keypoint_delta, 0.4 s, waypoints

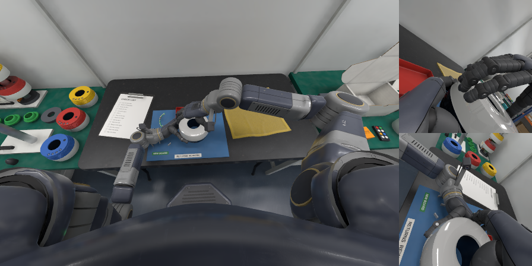R -28 491 296, -1 100 -2, -95 0 32, 96, tips 17 -23 118, 21 113 120, 4 114 121, -12 112 118, -28 107 101. L -38 531 302, 96 0 -29, -29 2 -96, 96, tips 16 17 120, 20 -118 117, 3 -115 121, -13 -109 120, -28 -106 101. Base. Head -3 62. Camera 1370, 0 88 47, 100 0 0

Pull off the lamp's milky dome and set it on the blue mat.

R499500500499501501499500501t496549507i498472506m501482503r503493502l500500500 L507498498500501498501501498t502454505i500535509m500520504r500500500l500500500 B500500500 E500499
